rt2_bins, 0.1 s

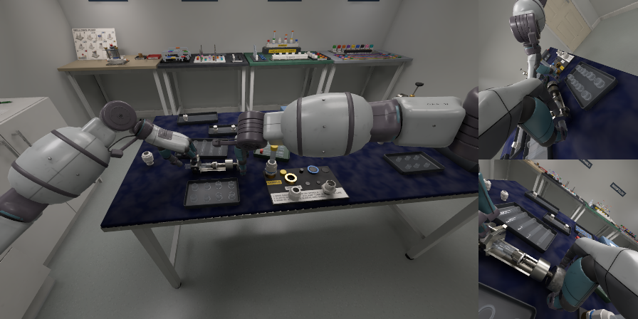R 791 -28 30, 2 -1 -100, 100 1 2, 37, tips 22 18 153, 22 96 155, 9 55 79. L 769 181 61, 27 -12 -95, -1 99 -13, 17, tips 21 -32 153, 23 -84 155, 9 -55 93. Base. Head -1 40. Camera 252 -3 505, 76 -2 -64, -2 -100 0

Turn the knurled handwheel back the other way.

0 129 128 128 127 152 128 177 128 129 128 128 128 128 128 128 130 128 128 128 128 128 128 222 128 128 128 128 128 128 128 128 128 128 128 128 128 128
